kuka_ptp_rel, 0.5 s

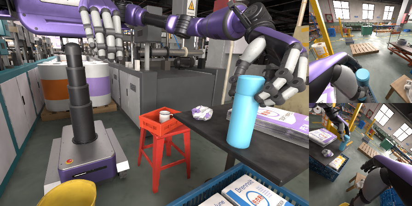R joints 92 4 -87 106 52 -99 97, 650 129 983, 0 0 -100, 100 0 0, 168, tips 26 -18 216, 37 182 218, 7 183 219, -22 184 213, -49 181 180. L joints 74 39 -67 49 103 -48 5, 1053 433 888, 0 -57 -82, -100 0 0, 59, tips 26 -36 218, 41 -121 220, 11 -122 219, -17 -70 114, -37 -69 103. Torso joints 435. Camera 1311 -7 993, -84 44 -31, 45 89 2

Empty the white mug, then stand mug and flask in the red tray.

L: GRIP(42.2)
L: SET_thumb({thumb_x 0.9, thumb_y -14.2, thumb_z -3.4})
L: SET_index({index_x -1.5, index_y 9.7, index_z -2.8})
L: SET_middle({middle_x 0.0, middle_y 8.6, middle_z -2.5})
L: SET_ring({ring_x 0.2, ring_y -0.9, ring_z -8.2})
L: SET_little({little_x 0.7, little_y -1.9, little_z -6.6})
